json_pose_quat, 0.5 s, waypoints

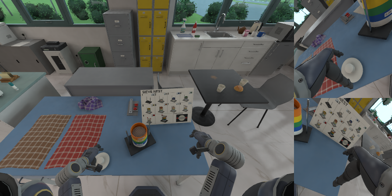R 352 -267 992, 0 1 -100, 100 0 0, 96, tips 15 -12 123, 21 102 125, 4 107 125, -12 107 122, -28 105 102. L 315 302 872, 0 0 -100, -100 -1 0, 96, tips 15 12 123, 24 -104 125, 6 -106 125, -10 -40 69, -21 -39 62. Base. Head 0 45. Camera 113 0 1605, 71 0 -71, 0 -100 0
{"right": {"position": [0.352, -0.267, 0.992], "rotation": [0.002, -0.706, -0.709, -0.002], "gripper": 0.096, "thumb": [0.015, -0.012, 0.123], "index": [0.021, 0.102, 0.125], "middle": [0.004, 0.107, 0.125], "ring": [-0.012, 0.107, 0.122], "little": [-0.028, 0.105, 0.102]}, "left": {"position": [0.315, 0.302, 0.872], "rotation": [0.001, 0.709, -0.705, 0.000], "gripper": 0.096, "thumb": [0.015, 0.012, 0.123], "index": [0.024, -0.104, 0.125], "middle": [0.006, -0.106, 0.125], "ring": [-0.010, -0.040, 0.069], "little": [-0.021, -0.039, 0.062]}, "base": [0.000, 0.000, 0.000], "head": [0.001, 0.785]}

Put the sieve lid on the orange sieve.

{"right": {"index": [0.021, 0.106, 0.123], "little": [-0.028, 0.105, 0.101]}, "left": {"position": [0.316, 0.302, 0.868], "rotation": [0.002, 0.706, -0.708, -0.001], "gripper": 0.092, "thumb": [0.015, 0.005, 0.125], "index": [0.024, -0.102, 0.125], "middle": [0.006, -0.104, 0.125], "ring": [-0.010, -0.041, 0.066], "little": [-0.021, -0.039, 0.059]}, "head": [0.003, 0.785]}
